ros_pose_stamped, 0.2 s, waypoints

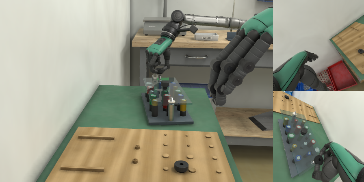R 529 -481 914, 0 -1 -100, 75 66 -1, 16, tips 17 25 107, 17 67 108, 6 45 63, -10 43 55, -22 42 51. L 441 295 1094, 0 1 -100, -100 1 0, 96, tips 15 12 123, 21 -106 124, 4 -106 125, -13 -107 122, -28 -104 102. Base. Camera 603 702 1227, 1 -95 -31, -100 -1 1
right_pose: {position: {x: 0.5293, y: -0.4805, z: 0.9139}, orientation: {x: 0.410, y: 0.912, z: -0.006, w: 0.001}}
right_gripper: {position: 0.0156}
right_thumb: {thumb_x: 0.0170, thumb_y: 0.0251, thumb_z: 0.1068}
right_index: {index_x: 0.0172, index_y: 0.0666, index_z: 0.1081}
right_middle: {middle_x: 0.0064, middle_y: 0.0449, middle_z: 0.0630}
right_ring: {ring_x: -0.0101, ring_y: 0.0434, ring_z: 0.0555}
right_little: {little_x: -0.0222, little_y: 0.0421, little_z: 0.0509}
left_pose: {position: {x: 0.4407, y: 0.2948, z: 1.0939}, orientation: {x: -0.704, y: 0.710, z: 0.003, w: 0.001}}
left_gripper: {position: 0.0960}
left_thumb: {thumb_x: 0.0151, thumb_y: 0.0120, thumb_z: 0.1231}
left_index: {index_x: 0.0211, index_y: -0.1057, index_z: 0.1242}
left_middle: {middle_x: 0.0040, middle_y: -0.1062, middle_z: 0.1253}
left_ring: {ring_x: -0.0125, ring_y: -0.1069, ring_z: 0.1215}
left_little: {little_x: -0.0281, little_y: -0.1044, little_z: 0.1022}
base: {forward: 0.0000, left: 0.0000, turn_left: 0.000}

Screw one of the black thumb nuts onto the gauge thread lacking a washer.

right_pose: {position: {x: 0.5284, y: -0.4806, z: 0.9095}, orientation: {x: 0.410, y: 0.912, z: -0.008, w: -0.003}}
right_gripper: {position: 0.0006}
right_thumb: {thumb_x: 0.0171, thumb_y: 0.0322, thumb_z: 0.1044}
right_index: {index_x: 0.0183, index_y: 0.0575, index_z: 0.1046}
right_middle: {middle_x: 0.0064, middle_y: 0.0450, middle_z: 0.0629}
right_ring: {ring_x: -0.0102, ring_y: 0.0437, ring_z: 0.0552}
right_little: {little_x: -0.0215, little_y: 0.0413, little_z: 0.0508}
left_pose: {position: {x: 0.4406, y: 0.2949, z: 1.0940}, orientation: {x: -0.705, y: 0.710, z: 0.003, w: 0.001}}
base: {forward: 0.0000, left: 0.0001, turn_left: 0.000}
